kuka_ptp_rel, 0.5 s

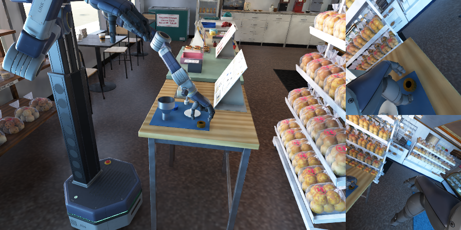R joints 66 77 -33 94 76 -97 12, 492 -360 1322, 17 21 -96, 98 8 19, 96, tips 15 -12 123, 21 106 124, 4 106 125, -13 107 122, -28 104 102. L joints 2 61 -91 43 31 -54 78, 646 37 872, 0 0 -100, -97 -23 0, 65, tips 15 -7 124, 24 -87 126, 6 -87 125, -10 -40 66, -22 -39 59. Torso joints 708. Base. Camera 849 -998 1460, -28 83 -48, 94 34 2

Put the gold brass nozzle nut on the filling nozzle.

L: PTP_REL {A1 -2.83, A2 -2.19, A3 0.66, A4 -6.41, A5 -0.52, A6 4.71, A7 -0.70}
L: GRIP(51.1)
L: SET_thumb({thumb_x 0.0, thumb_y -7.2, thumb_z 0.0})
L: SET_index({index_x 0.0, index_y 7.4, index_z 0.0})
L: SET_middle({middle_x 0.1, middle_y 9.4, middle_z 0.1})
